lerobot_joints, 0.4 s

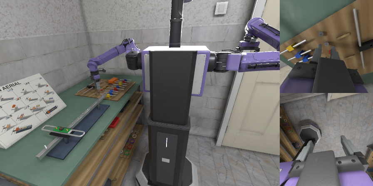R joints 77 105 130 122 -15 -144 79, 322 -442 1066, 0 0 -100, 0 -100 0, 94. L joints 105 19 -75 107 104 -80 40, 184 645 845, -1 0 -100, 65 76 0, 32. Torso joints 702. Base. Camera -732 -41 1315, 85 28 -45, 28 -96 -5
{"right_j1.pos": 77.0, "right_j2.pos": 104.7, "right_j3.pos": 129.8, "right_j4.pos": 122.3, "right_j5.pos": -15.2, "right_j6.pos": -143.6, "right_j7.pos": 78.7, "right_grip.pos": 100, "left_j1.pos": 104.5, "left_j2.pos": 18.9, "left_j3.pos": -75.4, "left_j4.pos": 107.2, "left_j5.pos": 104.3, "left_j6.pos": -80.1, "left_j7.pos": 39.7, "left_grip.pos": 34, "t1.pos": 701.9, "forward.pos": 0.0, "left.pos": 0.0, "turn_left.pos": 0.0}

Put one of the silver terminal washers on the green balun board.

{"right_j1.pos": 77.0, "right_j2.pos": 104.7, "right_j3.pos": 129.8, "right_j4.pos": 122.3, "right_j5.pos": -15.2, "right_j6.pos": -143.7, "right_j7.pos": 78.7, "right_grip.pos": 100, "left_j1.pos": 104.2, "left_j2.pos": 19.3, "left_j3.pos": -74.6, "left_j4.pos": 106.9, "left_j5.pos": 104.7, "left_j6.pos": -79.4, "left_j7.pos": 39.3, "left_grip.pos": 34, "t1.pos": 701.8, "forward.pos": 0.0, "left.pos": 0.0, "turn_left.pos": 0.0}
